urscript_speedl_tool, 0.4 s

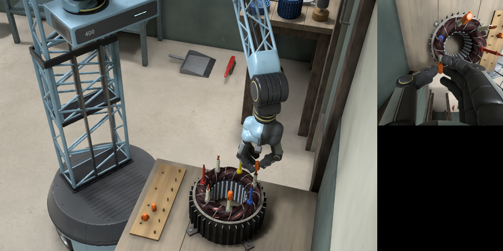R 216 1080 1009, 0 100 0, -95 0 31, 10, tips 0 -17 176, 30 12 177, 0 16 178, -30 11 177. Base. Camera 2140, 0 68 73, 100 -1 0

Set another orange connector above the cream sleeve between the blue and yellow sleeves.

speedl(in_tool([0.000, 0.000, 0.024, 0.00, 0.00, 0.00]), a=5)
rq_move(255)
set_thumb([0.000, 0.000, 0.000])
set_index([0.000, 0.000, 0.000])
set_middle([0.000, 0.000, 0.000])
set_ring([0.000, 0.000, 0.000])
set_base([0.000, 0.000, 0.000])
